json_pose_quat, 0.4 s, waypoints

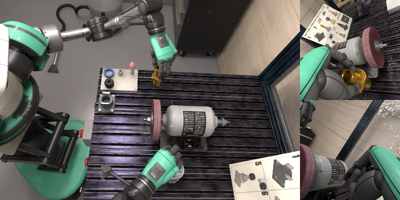R 649 -54 229, 32 63 -71, 42 58 70, 0, tips 21 44 80, 18 48 125, 6 44 75, -10 40 66, -22 39 60. L 567 216 247, 7 -13 -99, -63 76 -15, 22, tips 16 -28 124, 24 -64 126, 6 -64 125, -10 -43 55, -22 -42 50. Base. Camera 570 -249 893, -2 47 -88, 98 19 8
{"right": {"position": [0.649, -0.054, 0.229], "rotation": [0.067, 0.268, 0.886, 0.373], "gripper": 0.000, "thumb": [0.021, 0.044, 0.080], "index": [0.018, 0.048, 0.125], "middle": [0.006, 0.044, 0.075], "ring": [-0.010, 0.040, 0.066], "little": [-0.022, 0.039, 0.060]}, "left": {"position": [0.567, 0.216, 0.247], "rotation": [0.011, -0.337, 0.939, -0.075], "gripper": 0.022, "thumb": [0.016, -0.028, 0.124], "index": [0.024, -0.064, 0.126], "middle": [0.006, -0.064, 0.125], "ring": [-0.010, -0.043, 0.055], "little": [-0.022, -0.042, 0.050]}, "base": [0.000, 0.000, 0.000]}

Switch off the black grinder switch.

{"right": {"thumb": [0.021, 0.044, 0.081], "middle": [0.006, 0.043, 0.074]}, "left": {"position": [0.578, 0.179, 0.300], "rotation": [0.017, -0.163, 0.980, -0.115], "gripper": 0.007, "thumb": [0.019, -0.054, 0.115], "index": [0.022, -0.049, 0.120], "middle": [0.006, -0.053, 0.120], "ring": [-0.011, -0.042, 0.056]}}
